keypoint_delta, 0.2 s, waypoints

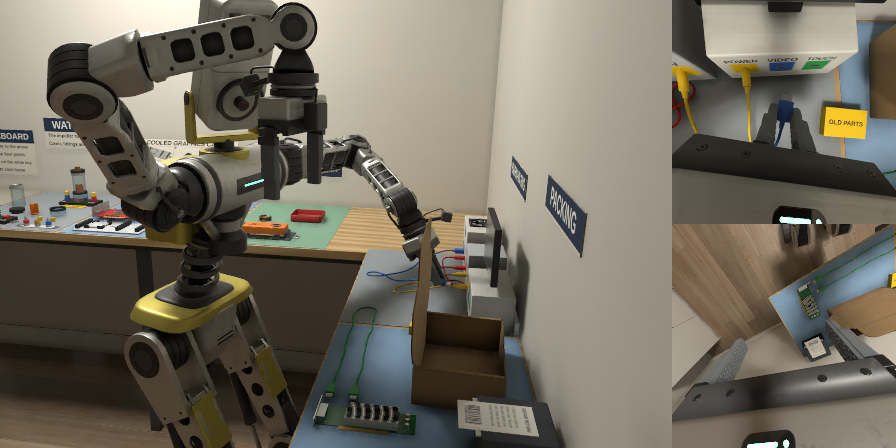R -57 168 819, 0 100 0, 44 0 90, 110. L 258 517 1360, 44 87 -22, -45 0 -90, 19. Base. Camera 596, 0 27 96, 100 -1 0

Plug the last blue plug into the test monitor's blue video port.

R500500500 L510513482523498537499499506 B500500500
